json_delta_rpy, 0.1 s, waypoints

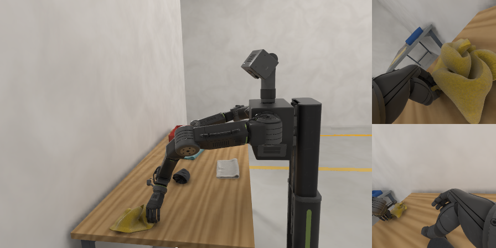R 528 -225 196, -8 85 -53, 100 10 0, 51, tips 13 7 104, 18 71 106, 3 71 105, -11 71 103, -23 70 93. L 558 219 12, 2 9 -100, -20 -98 -9, 2, tips 14 -35 102, 18 -50 104, 3 -50 104, -10 -48 102, -23 -50 92. Base. Camera 182 1235 676, 19 -96 -22, -98 -18 -6

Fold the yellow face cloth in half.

{"right": {"position": {"x": 0.6, "y": -0.4, "z": -0.1}, "rotation": {"roll": -0.4, "pitch": 0.1, "yaw": 0.0}, "thumb": {"thumb_x": -0.1, "thumb_y": -0.1, "thumb_z": 0.0}, "index": {"index_x": 0.0, "index_y": -0.2, "index_z": 0.0}, "middle": {"middle_x": 0.0, "middle_y": 0.3, "middle_z": 0.0}, "ring": {"ring_x": 0.0, "ring_y": -0.2, "ring_z": 0.0}, "little": {"little_x": -0.6, "little_y": 4.4, "little_z": -0.9}}, "left": {"position": {"x": 0.5, "y": 2.9, "z": -1.5}, "rotation": {"roll": 0.0, "pitch": 0.1, "yaw": 0.0}, "grip": 0.00, "thumb": {"thumb_x": -0.3, "thumb_y": -7.6, "thumb_z": -2.7}, "index": {"index_x": -0.5, "index_y": 7.5, "index_z": -1.6}, "middle": {"middle_x": 0.0, "middle_y": 2.9, "middle_z": 0.1}, "ring": {"ring_x": 0.0, "ring_y": 3.3, "ring_z": 0.0}, "little": {"little_x": 0.0, "little_y": 2.7, "little_z": 0.0}}, "base": {"forward": 0.4, "left": 0.7, "turn_left": 0.0}}
